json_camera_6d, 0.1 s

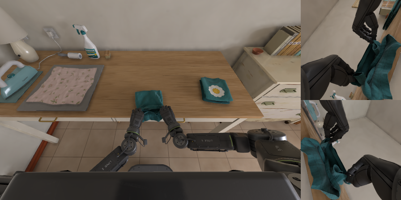R 70 56 635, -8 -36 93, -49 -80 -36, 0, tips 11 33 104, 19 42 106, 2 41 107, -11 38 102, -24 40 91. L -62 69 628, -9 -36 93, -38 87 30, 0, tips 12 -35 104, 18 -42 105, 4 -43 107, -10 -38 102, -24 -40 92. Base. Head 0 54. Camera 1404, 0 -58 -81
{"right": {"position": [0.070, 0.056, 0.635], "rotation": [-0.870, 0.480, 0.109, -0.485, -0.798, -0.357], "gripper": 0.000, "thumb": [0.011, 0.033, 0.104], "index": [0.019, 0.042, 0.106], "middle": [0.002, 0.041, 0.107], "ring": [-0.011, 0.038, 0.102], "little": [-0.024, 0.040, 0.091]}, "left": {"position": [-0.062, 0.069, 0.628], "rotation": [0.921, 0.326, 0.215, -0.380, 0.874, 0.304], "gripper": 0.000, "thumb": [0.012, -0.035, 0.104], "index": [0.018, -0.042, 0.105], "middle": [0.004, -0.043, 0.107], "ring": [-0.010, -0.038, 0.102], "little": [-0.024, -0.040, 0.092]}, "base": [0.000, 0.000, 0.000], "head": [-0.001, 0.950]}

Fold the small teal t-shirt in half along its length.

{"right": {"position": [0.072, 0.070, 0.636], "rotation": [-0.873, 0.473, 0.116, -0.479, -0.790, -0.382], "gripper": 0.000, "thumb": [0.018, 0.069, 0.083], "index": [0.014, 0.019, 0.093], "middle": [0.005, 0.029, 0.099], "ring": [-0.011, 0.038, 0.102], "little": [-0.023, 0.040, 0.091]}, "left": {"position": [-0.062, 0.082, 0.630], "rotation": [0.919, 0.321, 0.229, -0.384, 0.862, 0.332], "gripper": 0.000, "thumb": [0.018, -0.070, 0.082], "index": [0.015, -0.020, 0.094], "middle": [0.004, -0.029, 0.099], "ring": [-0.010, -0.038, 0.102], "little": [-0.023, -0.041, 0.092]}, "base": [0.000, 0.000, 0.000], "head": [-0.002, 0.949]}
